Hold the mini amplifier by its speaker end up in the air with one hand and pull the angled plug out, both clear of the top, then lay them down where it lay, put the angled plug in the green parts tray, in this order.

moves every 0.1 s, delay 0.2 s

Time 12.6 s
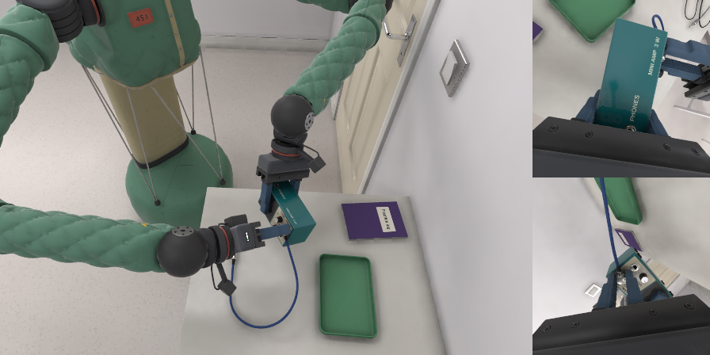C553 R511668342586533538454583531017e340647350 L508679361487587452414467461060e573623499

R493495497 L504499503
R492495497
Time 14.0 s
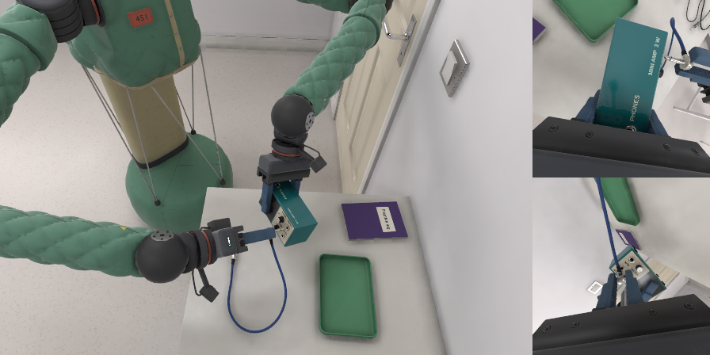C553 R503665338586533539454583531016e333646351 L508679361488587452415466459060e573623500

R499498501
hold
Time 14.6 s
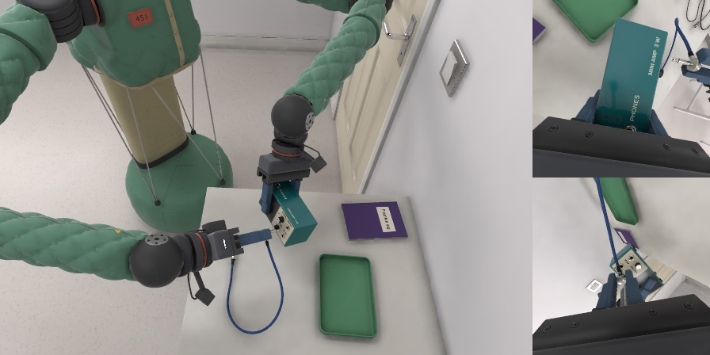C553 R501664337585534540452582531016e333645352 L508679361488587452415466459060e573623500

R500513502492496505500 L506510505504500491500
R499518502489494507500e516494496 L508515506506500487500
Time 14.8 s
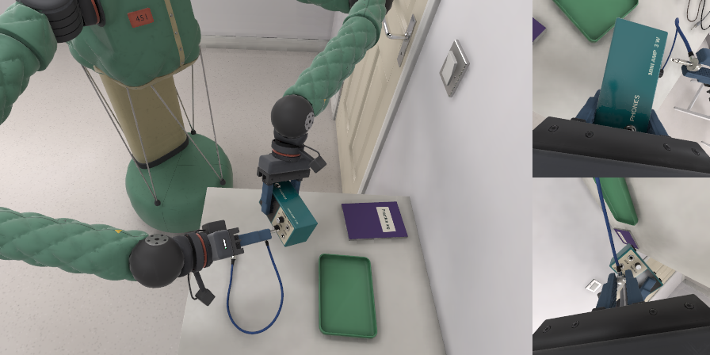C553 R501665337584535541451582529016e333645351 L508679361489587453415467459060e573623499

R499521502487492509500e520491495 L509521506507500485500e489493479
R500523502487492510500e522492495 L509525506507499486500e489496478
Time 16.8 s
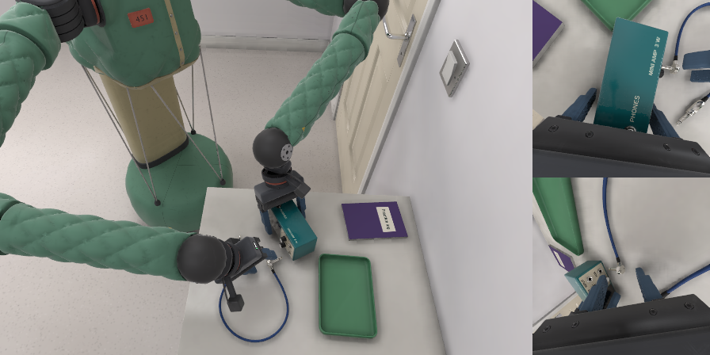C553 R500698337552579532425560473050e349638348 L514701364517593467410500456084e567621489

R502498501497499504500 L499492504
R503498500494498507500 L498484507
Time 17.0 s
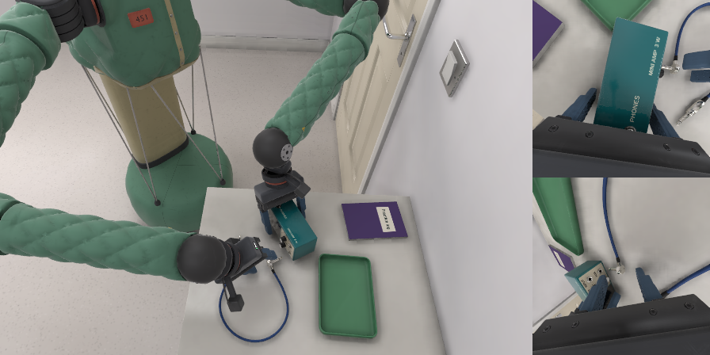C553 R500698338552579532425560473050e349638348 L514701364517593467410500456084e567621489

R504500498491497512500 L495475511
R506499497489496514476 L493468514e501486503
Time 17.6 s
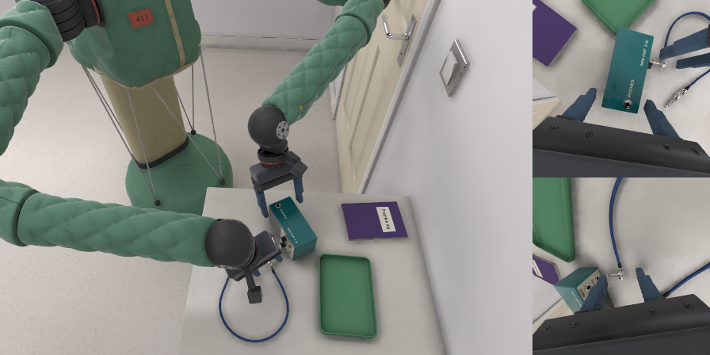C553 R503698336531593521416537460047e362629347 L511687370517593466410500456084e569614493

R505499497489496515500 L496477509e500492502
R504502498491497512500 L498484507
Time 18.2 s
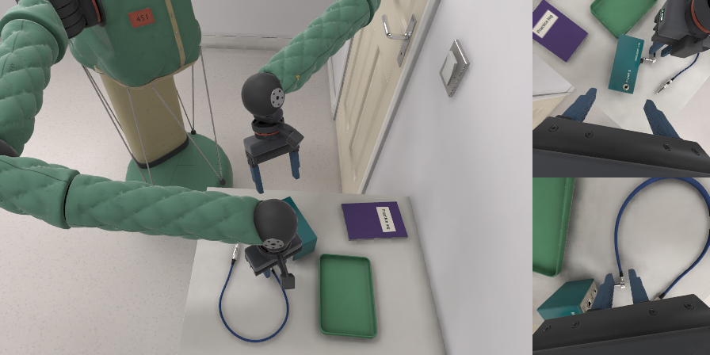C553 R505700333502600502413502450026e380620348 L509673375517593466410500456084e571605497

hold
hold
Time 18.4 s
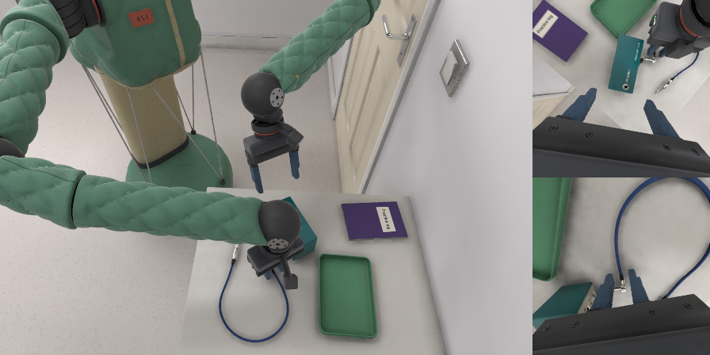C553 R506702333500600501413500450026e382621348 L509673375517593466410500456084e570605497

R500499501500500500474
R500499501
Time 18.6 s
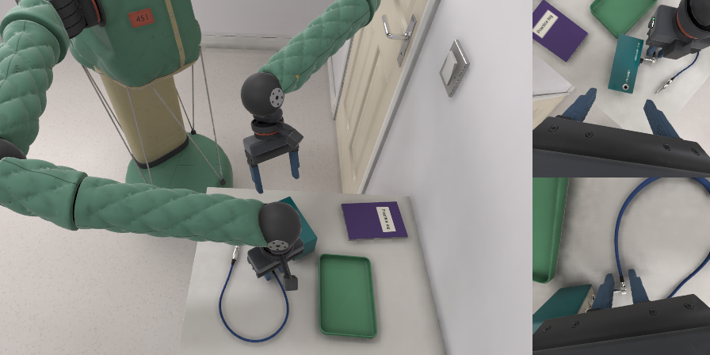C553 R506703333500600501413500450026e382621348 L509673375517593466410500456084e570605497

hold
hold
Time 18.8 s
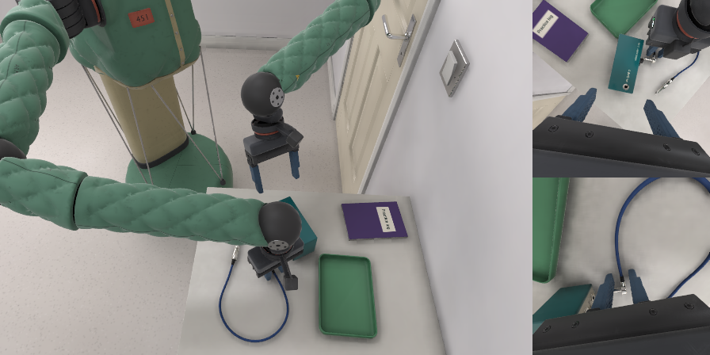C553 R506703333500600501413500450026e382621348 L509673375517593466410500456084e571605497

hold
hold
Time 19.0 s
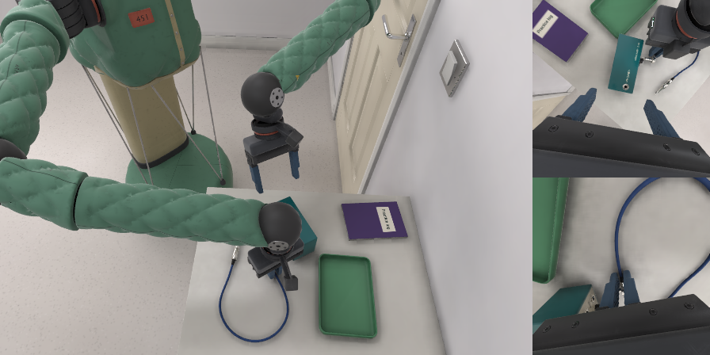C553 R506704333500600501413500450007e382621348 L509673375517593466410500456084e570605497

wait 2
R501494499
R503488496
R508481492499502500500
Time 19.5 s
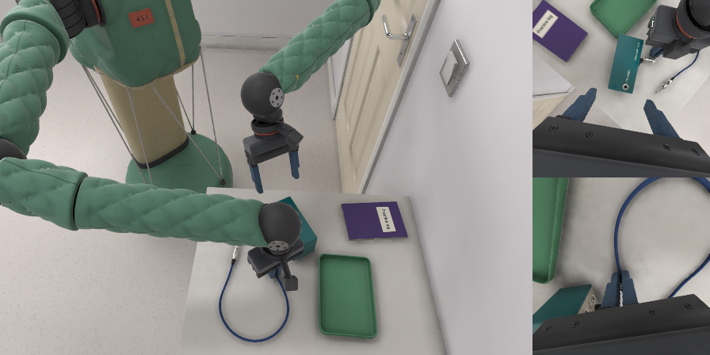C553 R506704333500600501413500450006e382621348 L508673375517593466410500456084e570605497

R514477489499505500500e523494504
R521479488500509500500e531495507 Le499506496
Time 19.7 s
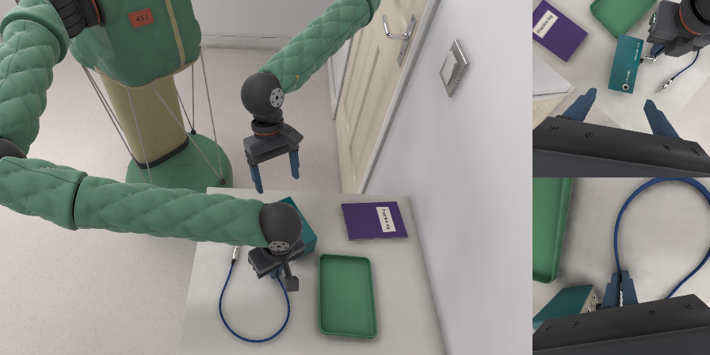C553 R506702332500600501413500450006e383621348 L509673375517593466410500456084e570605497

R526484487500512500500 L500499502
R530492487499515501500
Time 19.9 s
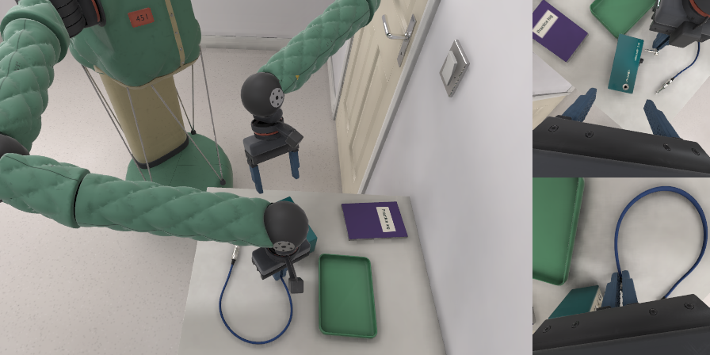C553 R509697329500600500412500453006e386618348 L509673375517593466410500456084e571605497

R532493487499517500500
R530497490499517500500
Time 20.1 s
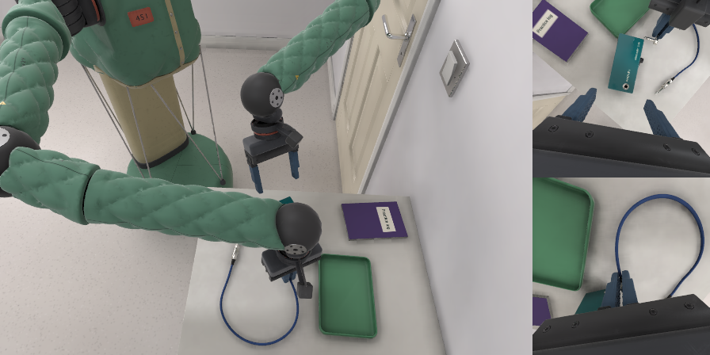C553 R515694326500600501408500461006e392617350 L508674375517593467410500456084e571606497

R530497491499518499500
R530496493499518499500
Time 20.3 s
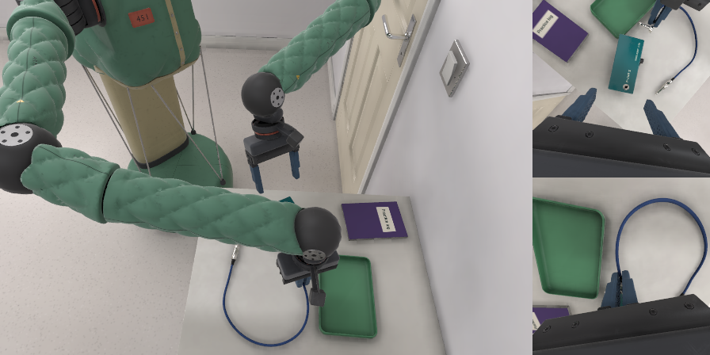C553 R522693323499600501404499474006e400617352 L509673375517593466410500456084e571605497

R528496495499517500500
R524497497499515500500
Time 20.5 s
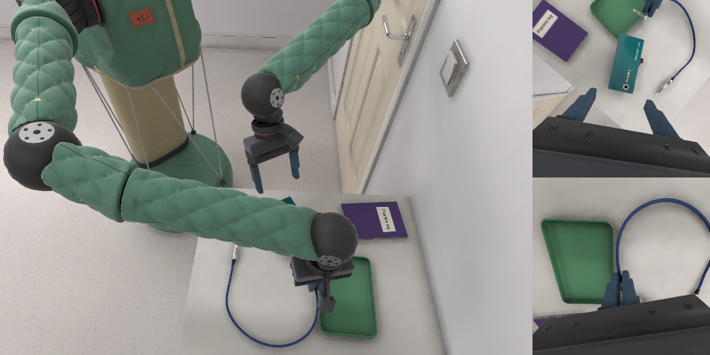C553 R528693320499600501401499487006e407618354 L509673375517593466410500456084e571605497

R519498499499512500500
R513497500500509500500 L499498501
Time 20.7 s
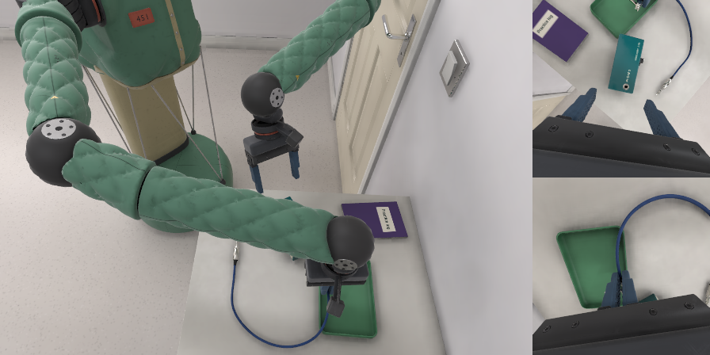C553 R535692319499600501400499500006e414619357 L509673375517593466410500456084e571605497

R507497500500505500500
R503498501
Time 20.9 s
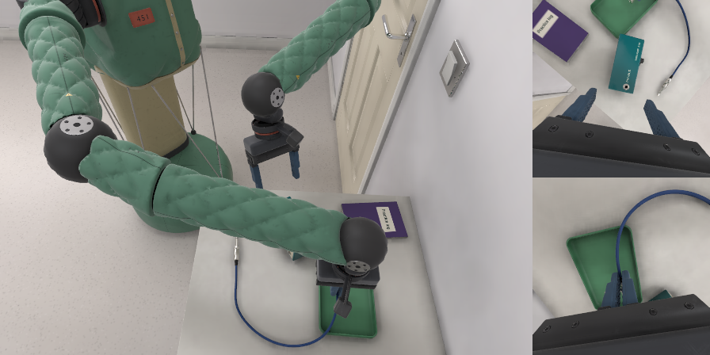C553 R540692318499600500401499510006e420619359 L509673375517593466410500456084e571605497

hold
hold
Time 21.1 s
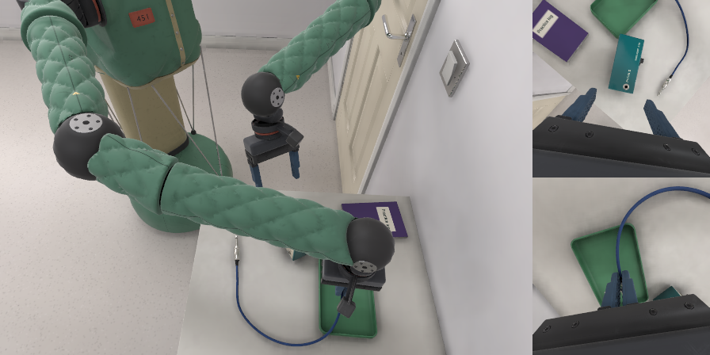C553 R541692318499600501401499514006e422620360 L509673375517593466410500456084e570605497

hold
hold
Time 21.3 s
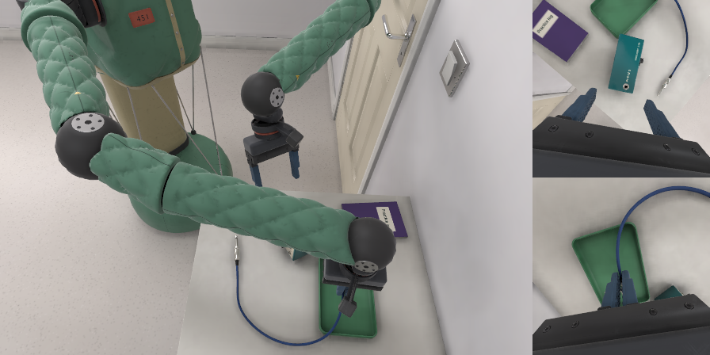C553 R542692318499600501401499514006e423620361 L509673375517593466410500456084e570605497

hold
R498498500
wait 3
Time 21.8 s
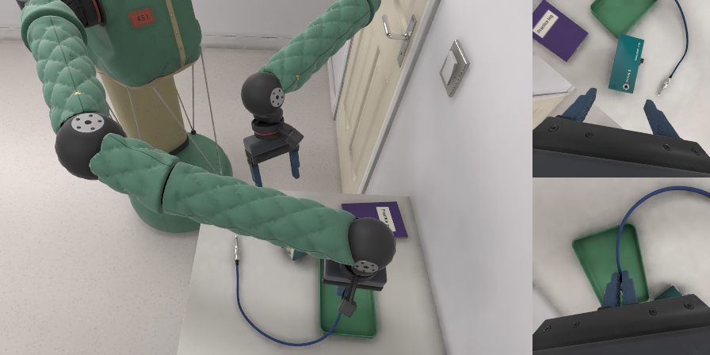C553 R542692318499600501401499514006e422620361 L509673375517593466410500456084e570605497

R500502502
R500507502
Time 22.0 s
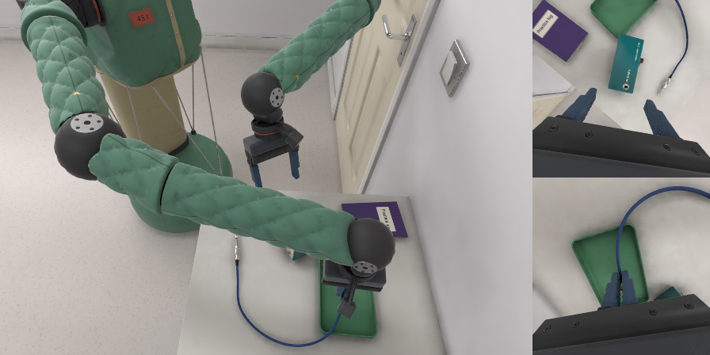C553 R541692317499600501401499514006e422620360 L509673375517593466410500456084e570605497

R499513503499501499500
R499516503
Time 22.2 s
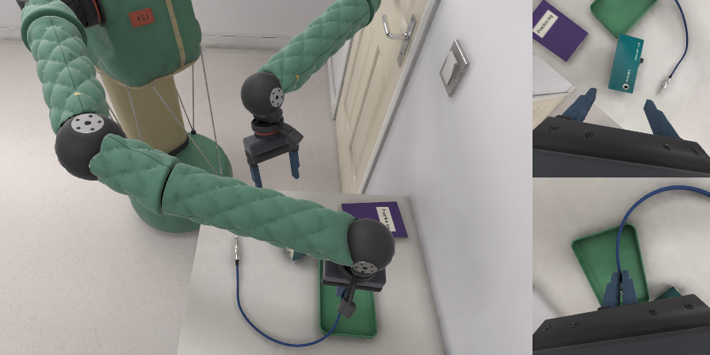C553 R541693318499600501401499514006e422620361 L509673375517593466410500456084e570605497

R499515503
R500511503
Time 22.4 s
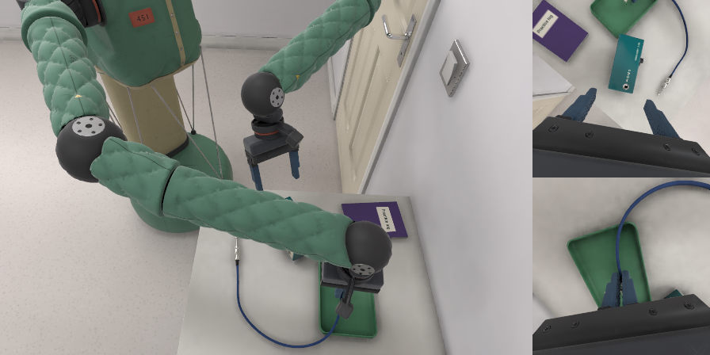C553 R541697318500600500401500515006e422621360 L509673375517593466410500456084e570605497

R500507502
R500503502500500500518
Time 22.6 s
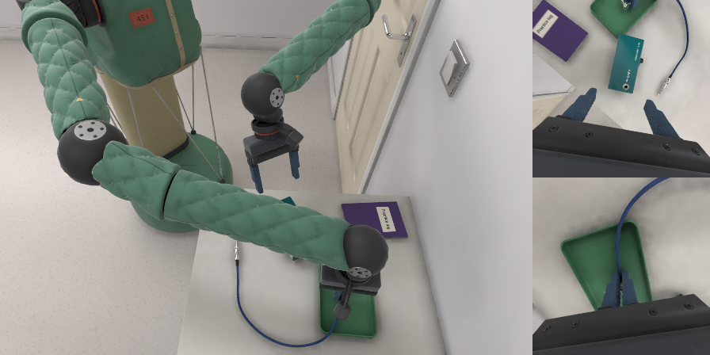C553 R541700318500600500401500515006e422623360 L509673375517593466410500456084e570605497

R499501502
R499499501
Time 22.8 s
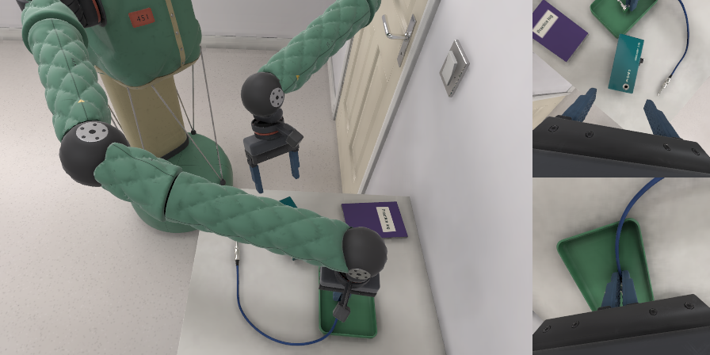C553 R542702318500600500401500515006e422625360 L509673375517593466410500456084e570605497

hold
hold
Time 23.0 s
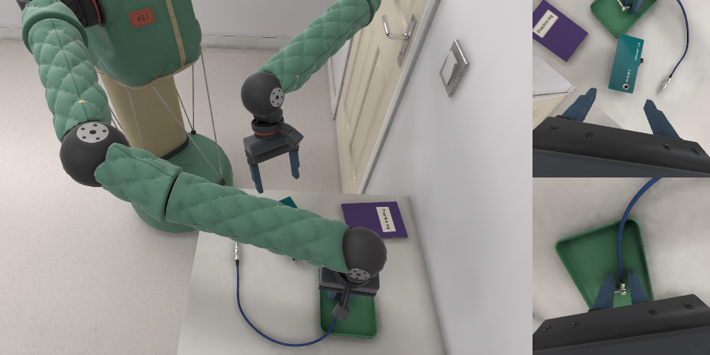C553 R541702319500600500401500515024e422625360 L509673375517593466410500456084e570605497

hold
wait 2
R499494501
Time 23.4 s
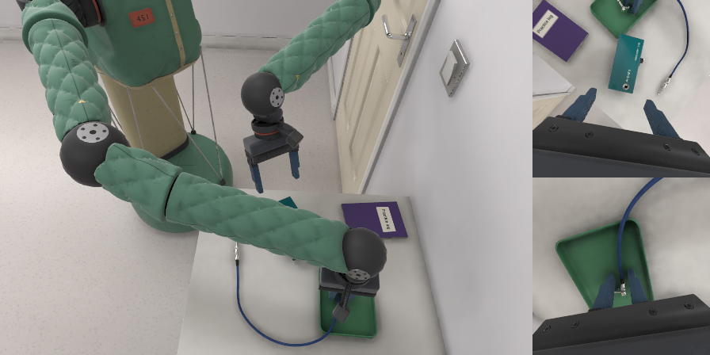C553 R541702318500600500401500515024e422625360 L509673375517593466410500456084e570605497

R499489501
R499482502
R499475502
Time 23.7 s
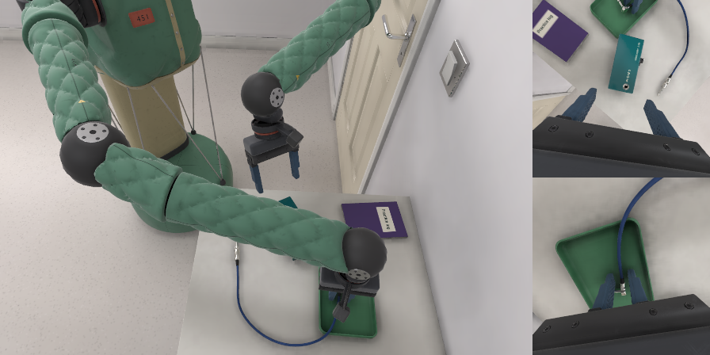C553 R541702318500600500401500515024e422625360 L509673375517593466410500456084e570605497

R500466501
R500461501500500500536
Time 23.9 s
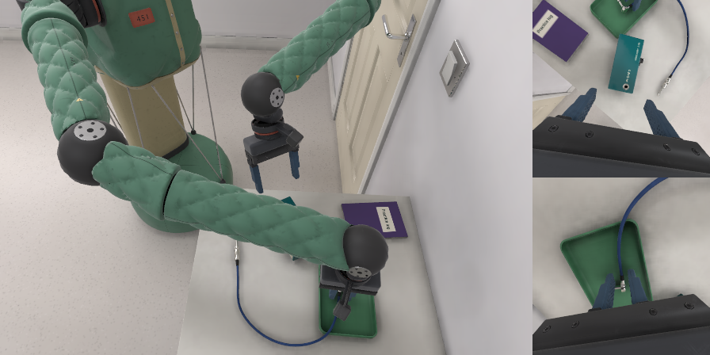C553 R541699318500600500401500515024e422623360 L509673375517593466410500456084e570605497

R499464502e511487507
R499468502
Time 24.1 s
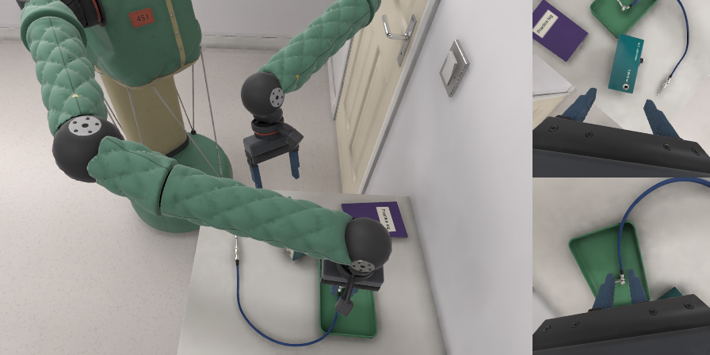C553 R541692318500600500401500515024e421620360 L509673375517593466410500456084e570605497

R500477501
R500486501
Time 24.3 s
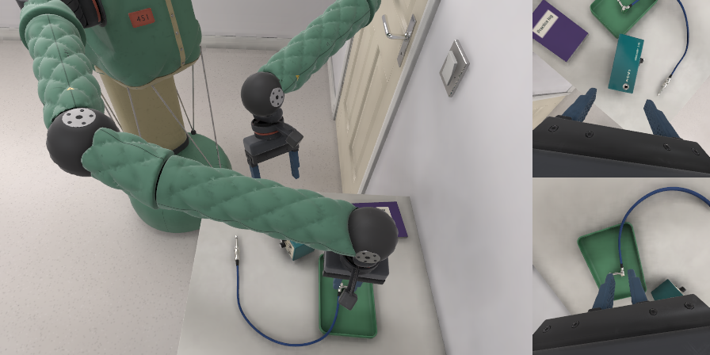C553 R541684318500600500401500515032e421615360 L509673375517593466410500456084e570606497

R500493501
hold
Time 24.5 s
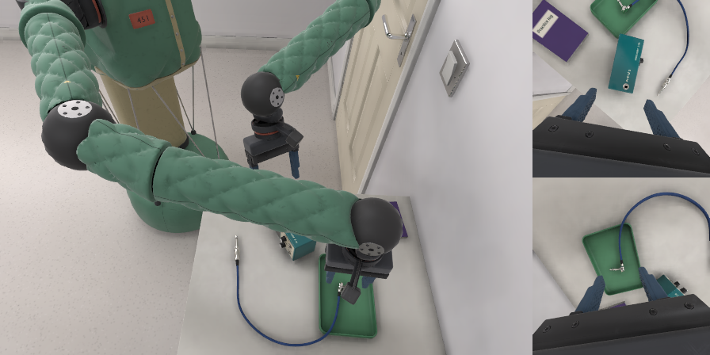C553 R541679318500600500401500515060e421612360 L509673375517593466410500456084e570606497

hold
R499498502
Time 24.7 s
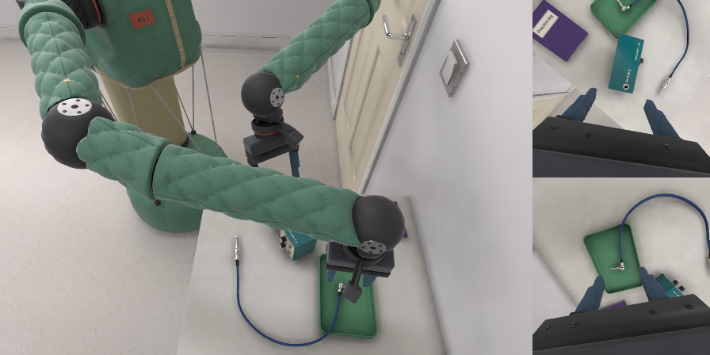C553 R541677318500600500401500515060e421612360 L509673375517593466410500456084e570606497

hold
R499498501
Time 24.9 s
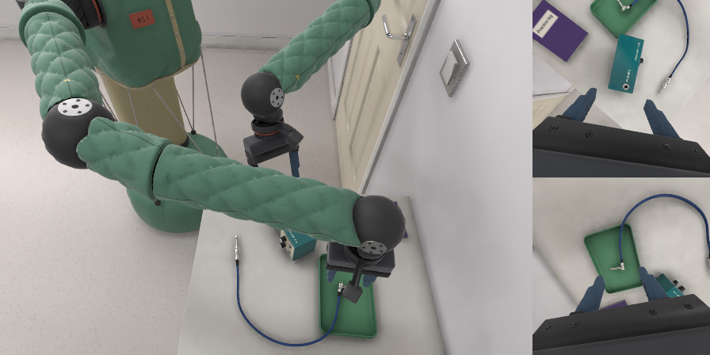C553 R541677318500600500401500515060e421611360 L509673375517593466410500456084e570606497

hold
hold
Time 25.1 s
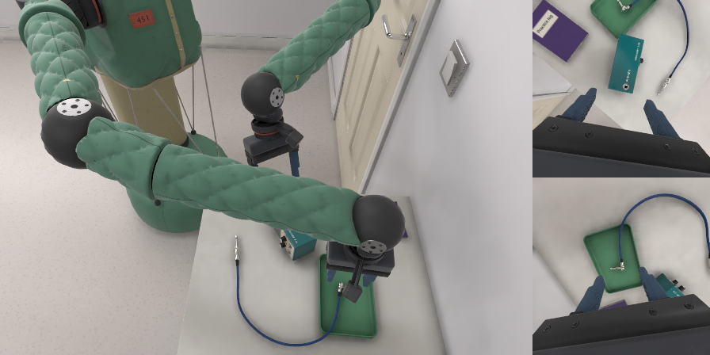C553 R541677319500600500401500515060e421611360 L509673375517593466410500456084e570606497

hold
hold
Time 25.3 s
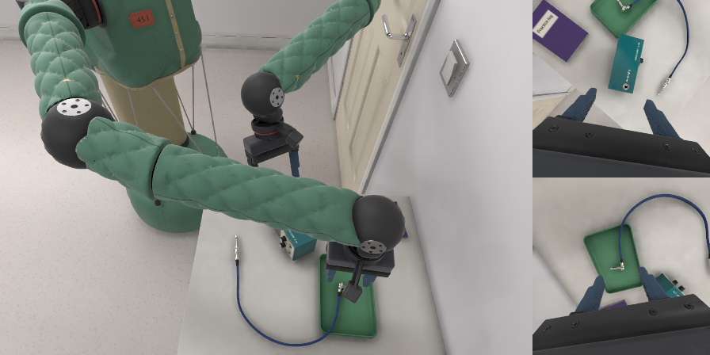C553 R541677318500600500401500515060e421611360 L509673375517593466410500456084e570606497

hold
hold
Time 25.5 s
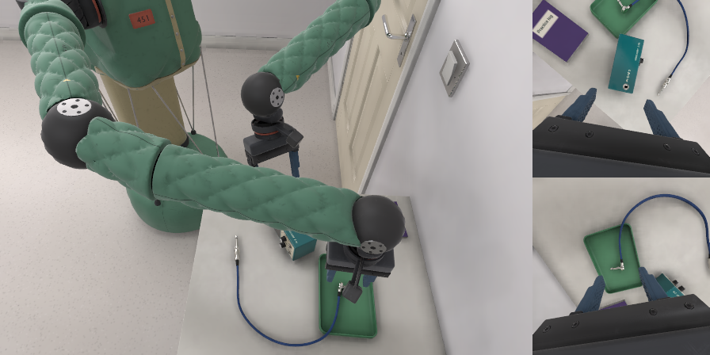C553 R541677318500600500401500515060e421611360 L509673375517593466410500456084e570606497

hold
hold
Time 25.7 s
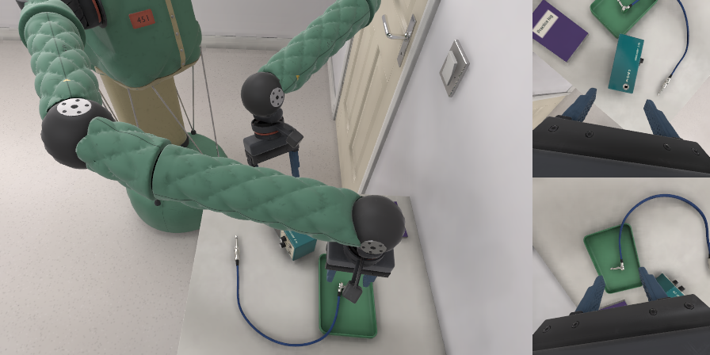C553 R541677318500600500401500515060e421611360 L509673375517593466410500456084e570606497

done
